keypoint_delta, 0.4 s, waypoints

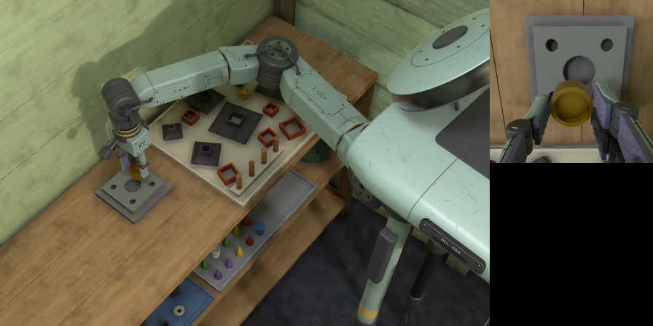R -274 1393 997, 0 100 -1, -76 1 65, 39. Base. Camera 2247, -1 81 58, 100 1 0

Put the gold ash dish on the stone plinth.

R481511495491500508505499495 B500500500
